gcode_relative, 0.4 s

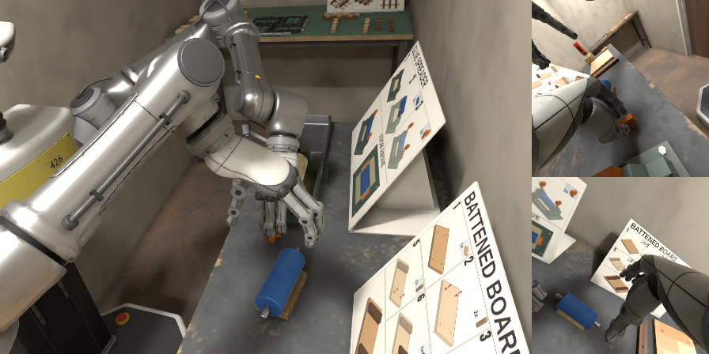R 612 -50 212, 0 0 -100, 100 0 0, 104, tips 9 -10 133, 25 112 135, 7 113 135, -11 113 131. L 544 120 46, 1 -12 -99, -8 99 -12, 21, tips 16 -32 134, 24 -70 136, 6 -70 136, -11 -65 131. Camera 774 -473 611, -30 76 -58, 95 30 -9

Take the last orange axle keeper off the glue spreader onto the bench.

T1 G91 G1 X-0.2 Y-0.4 Z0.1
T2 G91 G1 X4.5 Y33.8 Z72.4 A0.0 B0.0 C0.0 S30.9
T2 M100 (ring) 0.0 -2.3 0.0
